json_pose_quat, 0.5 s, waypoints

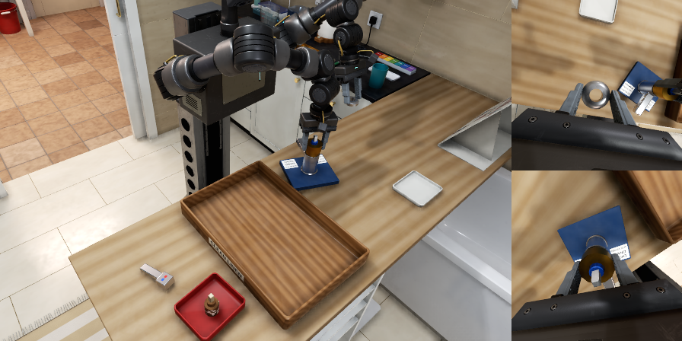R 475 0 979, 0 0 -100, -58 -82 0, 54. L 458 217 1072, 37 -4 -93, -11 -99 0, 49. Base. Camera 999 -842 1728, -51 54 -67, 70 71 5
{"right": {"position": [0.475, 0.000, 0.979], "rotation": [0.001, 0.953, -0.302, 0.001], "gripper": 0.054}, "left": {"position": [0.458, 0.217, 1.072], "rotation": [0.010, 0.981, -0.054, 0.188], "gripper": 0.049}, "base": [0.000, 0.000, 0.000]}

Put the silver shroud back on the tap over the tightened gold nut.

{"right": {"rotation": [-0.002, 0.713, -0.701, -0.002], "gripper": 0.044}, "left": {"gripper": 0.039}}
